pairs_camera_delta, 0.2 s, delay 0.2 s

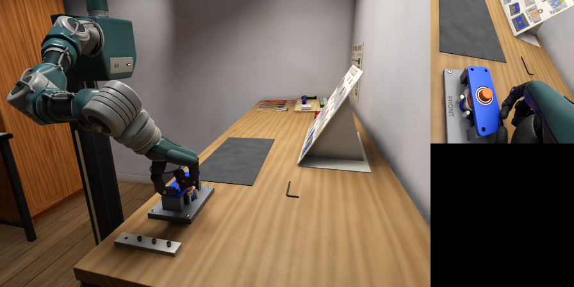R -75 104 573, 6 95 30, 85 -20 48, 3, tips 16 33 106, 21 58 108, 7 45 70, -10 42 62, -22 41 56. Base. Camera 318, -6 -95 -30

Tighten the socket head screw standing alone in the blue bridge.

position x=+0 y=+0 z=+0 grip=-3 thumb thumb_x=-5 thumb_y=+6 thumb_z=-1 index index_x=+3 index_y=-8 index_z=-1 middle middle_x=+0 middle_y=+0 middle_z=-1 ring ring_x=+0 ring_y=+0 ring_z=-1 little little_x=+0 little_y=+0 little_z=+0 | base forward=+0 left=+0 turn_left=+0.0
